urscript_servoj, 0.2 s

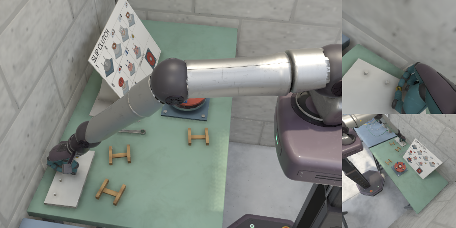R joints -12 92 -18 47 27 6 -1, 758 52 869, 0 0 -100, 99 -11 0, 2, tips 18 34 106, 18 59 107, 6 43 68, -10 41 61, -21 40 55. Torso joints 928. Base. Camera 308 679 1875, 11 -68 -73, -99 -16 0
servoj([-0.2178, 1.6068, -0.3086, 0.8272, 0.4725, 0.1096, -0.0168])
rq_move(249)
set_thumb([0.018, 0.034, 0.106])
set_index([0.018, 0.059, 0.107])
set_middle([0.006, 0.043, 0.068])
set_ring([-0.010, 0.041, 0.061])
set_little([-0.021, 0.040, 0.055])
set_torso([0.928])
set_base([0.000, 0.000, 0.0000])

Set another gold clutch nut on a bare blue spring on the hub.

servoj([-0.1549, 1.4744, -0.1870, 1.0319, 0.4202, -0.0415, -0.1025])
rq_move(254)
set_thumb([0.018, 0.035, 0.106])
set_index([0.018, 0.057, 0.107])
set_base([0.000, 0.000, -0.0002])
